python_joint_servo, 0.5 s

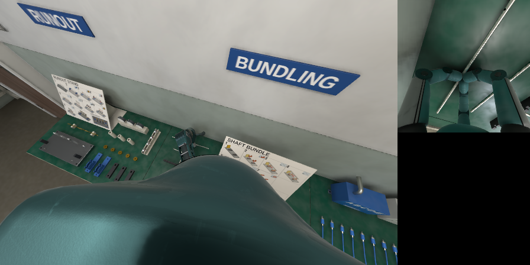R joints -32 8 79 -28 -56 -134, 435 175 780, 0 0 -100, -100 8 0, 3, tips 0 -13 137, 7 4 137, -7 4 137. Torso joints 763. Base. Camera 92 17 1639, 46 13 -88, 27 -96 0
arm.servo_j([-0.564, 0.131, 1.375, -0.482, -0.976, -2.337])
arm.gripper.move(0.003)
arm.move_thumb(0.000, -0.013, 0.137)
arm.move_index(0.007, 0.004, 0.137)
arm.move_middle(-0.007, 0.004, 0.137)
torso.move(0.763)
base.move(0.000, 0.000, 0.000)

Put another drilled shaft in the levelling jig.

arm.servo_j([-0.582, 0.076, 1.612, -0.441, -1.191, -2.376])
arm.gripper.move(0.000)
arm.move_thumb(0.000, -0.009, 0.135)
arm.move_index(0.002, 0.001, 0.133)
arm.move_middle(-0.004, 0.001, 0.133)
